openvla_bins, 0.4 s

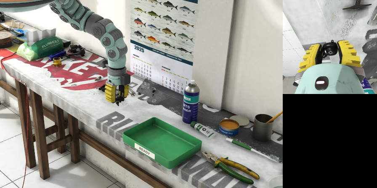R -91 9 1578, -2 89 46, 71 -31 64, 38. Camera 1512, 2 -89 -46

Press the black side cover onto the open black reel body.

152 110 148 128 126 127 103
